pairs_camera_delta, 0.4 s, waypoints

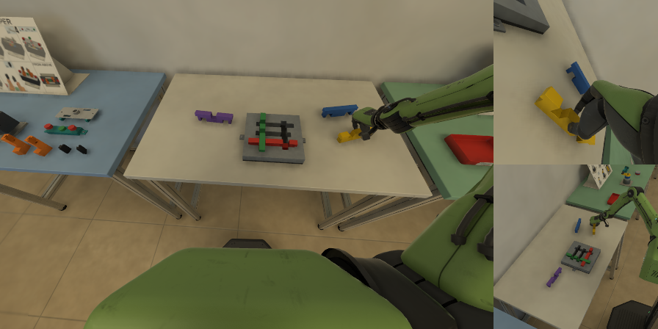R 450 -136 662, 39 38 84, -24 -84 49, 6, tips 15 31 124, 16 62 125, 6 44 66, -10 38 59. Base. Camera 1389, 0 -51 -86

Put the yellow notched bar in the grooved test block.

position x=+1 y=-17 z=-29 rotation rx=+0.3 ry=-0.1 rz=-0.1 grip=-6 thumb thumb_x=+4 thumb_y=+31 thumb_z=-14 index index_x=+5 index_y=-31 index_z=-15 middle middle_x=+0 middle_y=+0 middle_z=+1 ring ring_x=+0 ring_y=+0 ring_z=+0 | base forward=+0 left=+0 turn_left=+0.0
